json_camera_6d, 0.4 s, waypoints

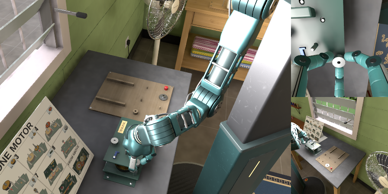R -29 215 918, -9 71 70, 67 56 -49, 26, tips 0 -22 152, 17 10 152, -18 10 152. Base. Camera 892, 9 -71 -70
{"arm": {"position": [-0.029, 0.215, 0.918], "rotation": [0.738, -0.422, 0.526, 0.668, 0.561, -0.489], "gripper": 0.026, "thumb": [0.000, -0.022, 0.152], "index": [0.017, 0.010, 0.152], "middle": [-0.018, 0.010, 0.152]}, "base": [0.000, 0.000, 0.000]}

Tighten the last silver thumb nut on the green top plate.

{"arm": {"position": [-0.030, 0.215, 0.917], "rotation": [0.323, -0.642, 0.695, 0.942, 0.287, -0.173], "gripper": 0.030, "thumb": [0.000, -0.023, 0.152], "index": [0.020, 0.011, 0.152], "middle": [-0.021, 0.012, 0.152]}, "base": [0.000, 0.000, 0.000]}
